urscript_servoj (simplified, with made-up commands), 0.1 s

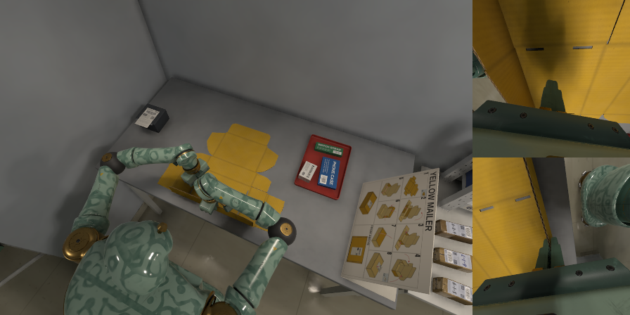R joints 104 17 -79 108 -137 127 136, 468 -22 63, 1 -1 -100, -100 0 -1, 3. L joints 104 32 -81 100 -116 102 111, 536 75 51, -7 -25 -97, 97 -26 0, 0. Torso joints 145. Base. Camera 213 -281 1029, 45 25 -86, 43 -90 -4
right: servoj([1.8076, 0.2902, -1.3702, 1.8924, -2.3992, 2.2145, 2.3716])
right: rq_move(249)
left: servoj([1.8111, 0.5539, -1.4169, 1.7462, -2.0233, 1.7807, 1.9423])
left: rq_move(255)
set_torso([0.145])
set_base([0.000, 0.000, 0.0000])

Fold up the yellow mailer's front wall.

right: servoj([1.7840, 0.2907, -1.3743, 1.8851, -2.4050, 2.2027, 2.3837])
right: rq_move(255)
left: servoj([1.8121, 0.5648, -1.4159, 1.7517, -2.0206, 1.7823, 1.9365])
set_base([0.000, 0.000, -0.0001])
